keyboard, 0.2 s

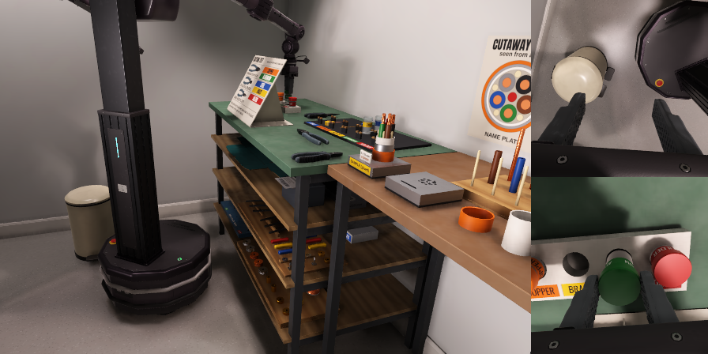R 121 237 1882, 0 100 0, 33 0 -94, 40. L -685 205 1872, 0 100 0, 61 0 -79, 66. Base. Camera 1187, 1 35 94, 100 -2 0

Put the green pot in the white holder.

R> f4 x39
